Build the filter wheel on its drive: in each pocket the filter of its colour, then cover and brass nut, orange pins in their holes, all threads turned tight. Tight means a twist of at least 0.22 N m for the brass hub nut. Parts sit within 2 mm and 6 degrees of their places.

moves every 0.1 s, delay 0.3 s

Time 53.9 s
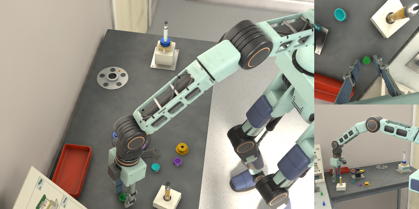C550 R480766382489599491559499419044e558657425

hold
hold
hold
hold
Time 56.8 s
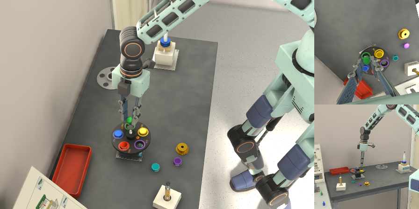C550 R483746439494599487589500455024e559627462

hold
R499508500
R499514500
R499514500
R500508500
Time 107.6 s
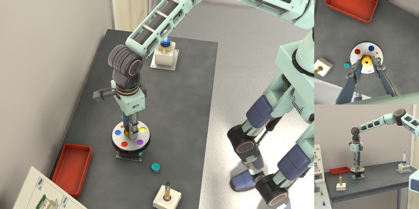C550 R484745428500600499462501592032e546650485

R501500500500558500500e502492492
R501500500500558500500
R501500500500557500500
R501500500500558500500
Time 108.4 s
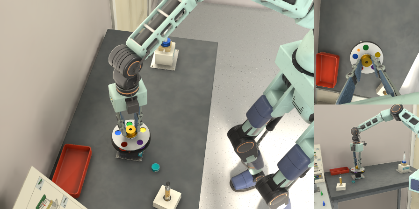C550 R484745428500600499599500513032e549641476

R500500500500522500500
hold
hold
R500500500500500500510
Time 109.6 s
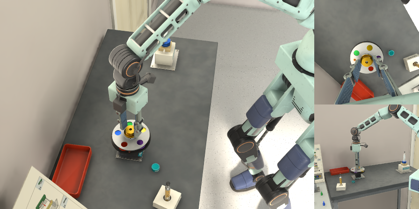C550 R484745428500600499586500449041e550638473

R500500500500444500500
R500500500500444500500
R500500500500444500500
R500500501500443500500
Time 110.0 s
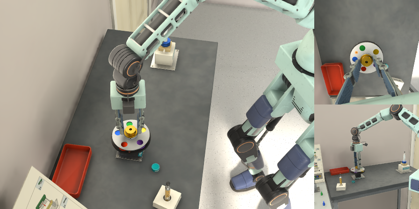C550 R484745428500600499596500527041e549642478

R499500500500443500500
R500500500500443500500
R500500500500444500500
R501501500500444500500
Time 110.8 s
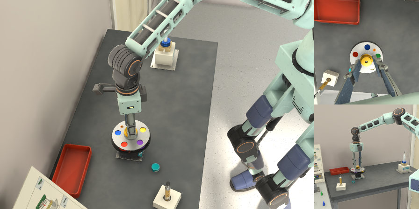C550 R484745428500600499461501592041e546651486

R500500500500443500500
R500500500500443500500
R500500499500444500500
R500501500500444500500
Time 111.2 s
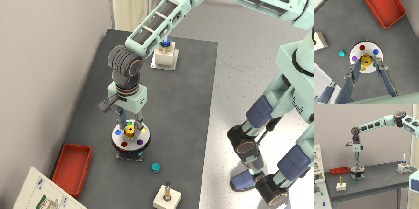C550 R484745428500600499409500542041e545654488

R500500500500443500500
R500500500500443500500
R500500500500444500500
R500500500500444500500e498511504
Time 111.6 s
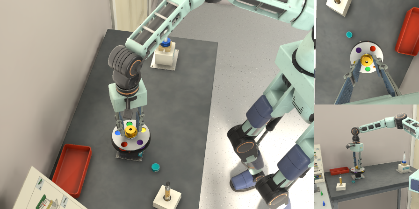C550 R484745428500600499414500449041e544659490

R500500500500444500500
R500501500500444500500
R500500500500444500500
R500500500501447500500
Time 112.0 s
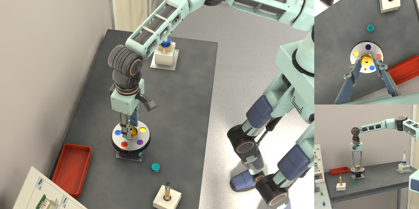C550 R484745428500600499482499402041e543663492

R500500500500467500500
R500500499500488500500
R500500500
hold
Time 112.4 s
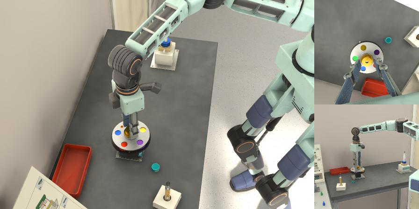C550 R484745428500600499556499417041e543665493

R500501500500501500480
hold
R500500500500500500500
hold
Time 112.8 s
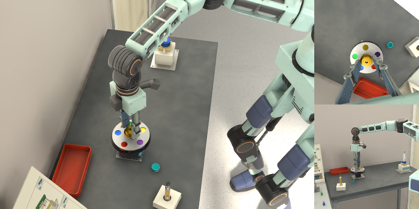C550 R484745428500600499560499420041e543665492

hold
hold
hold
hold
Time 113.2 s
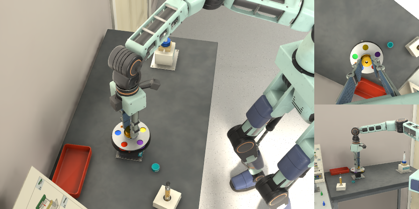C550 R484745428500600499560499420030e543665492

R500500500500504500500
R500500500500524500500
R500500500500546500500e500497499
R500500500500556500500
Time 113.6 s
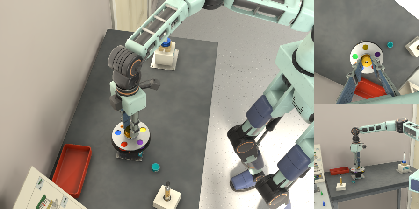C550 R484745428500600499559499419029e543665492

R500500501500558500500
R500500501500559500500
R500500501500559500500
R500500500500558500500
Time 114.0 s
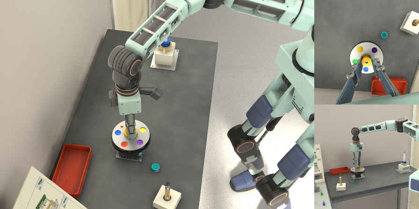C550 R484745428500600499497499400029e543663492

R500500500500558500500
R500500501500558500500e501494497
R500500501500558500500
R500500501500559500500
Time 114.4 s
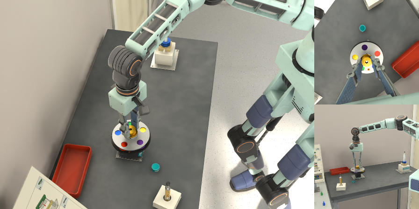C550 R484745428500600499421500439029e544658490

R500500501500558500500
R500500501500559500500
R500500501500558500500
R500500501500558500500
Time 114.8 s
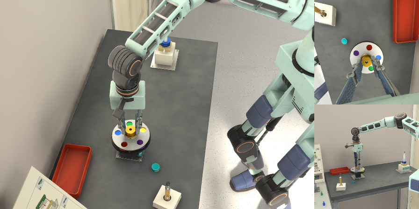C550 R484745428500600499402500521029e545655488

R500500501500558500500
R500500501500558500500
R500500500500559500500
R500500500500560500500
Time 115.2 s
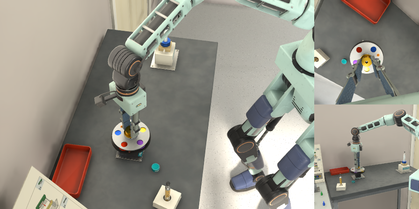C550 R484745428500600499453501588029e546650485

R500500500500561500500e503491493
R500499501501562500500
R500499501500560500500
R500500501500561500500
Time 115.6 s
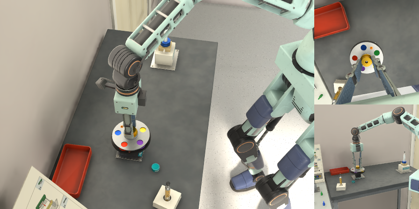C550 R484745428500600499536501593031e547646482

R500500500500557500500
R500500500501536500500
R500500499500514500500
hold
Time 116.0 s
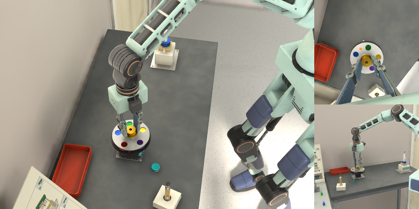C550 R484745428500600499595501532030e549642478

hold
R500500500500504500516
hold
hold
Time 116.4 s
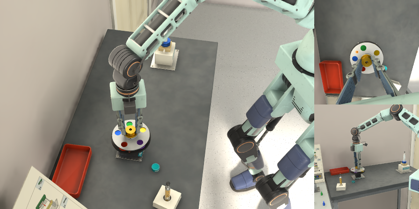C550 R484745428500600499599500514030e549641477

hold
hold
hold
hold
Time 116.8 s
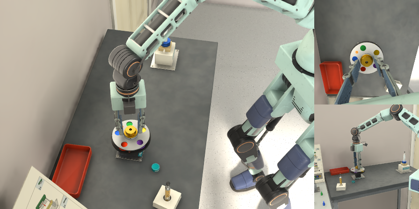C550 R484745428500600499599500512047e549641477

hold
R500488500
R501475500
R504465501
R509461503
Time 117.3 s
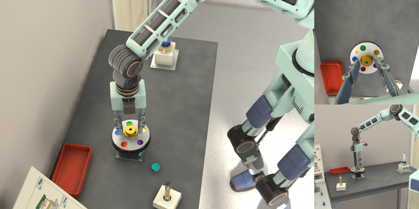C550 R484744428500600499599500511047e550640477

R515463504
R520468506
R521475507
R520482507
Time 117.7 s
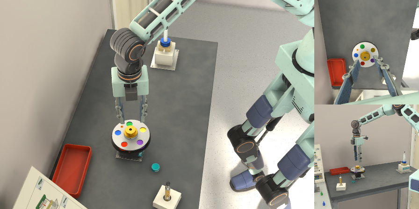C550 R488728429499600499599501511047e555631479

R518487505
R514490504
R507495502
R502499501
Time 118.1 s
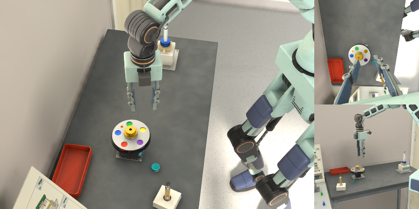C550 R496719432499600499599501511047e563621483

hold
hold
hold
hold
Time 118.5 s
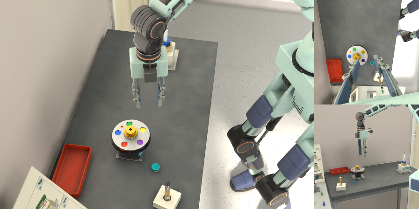C550 R498718433500600499599501511047e565620483

hold
hold
hold
hold
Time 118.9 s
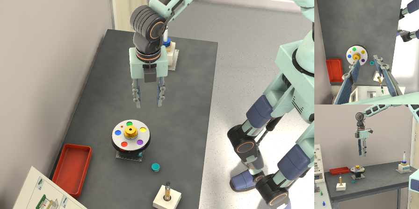C550 R498718432500600499599500511047e565620483

hold
hold
hold
hold
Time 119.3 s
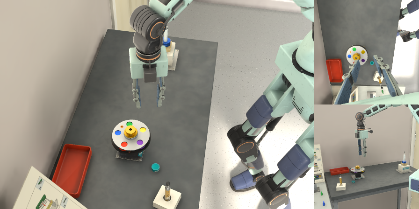C550 R498718432500600499599500511047e565620483

done
